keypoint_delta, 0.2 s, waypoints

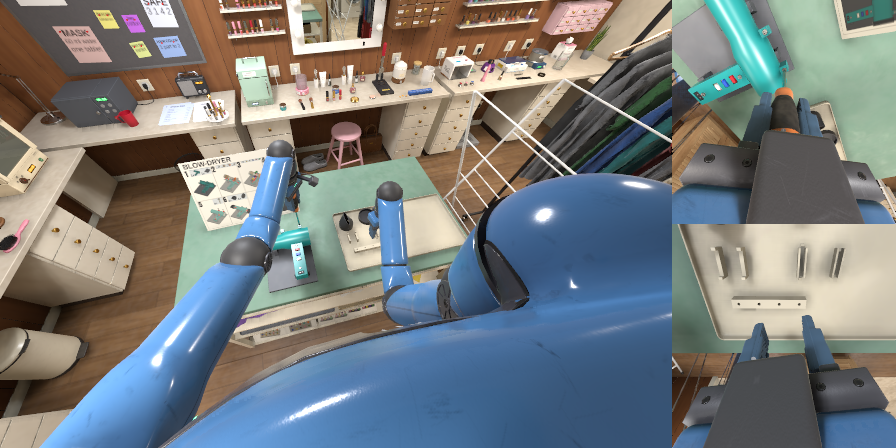R 163 739 457, 0 100 0, 91 0 42, 42. L -154 638 515, 0 100 0, 36 0 93, 30. Base. Camera 860, 0 83 56, 100 0 0

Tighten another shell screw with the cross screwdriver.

R500500500 L500501501497501468503501534 B500500500
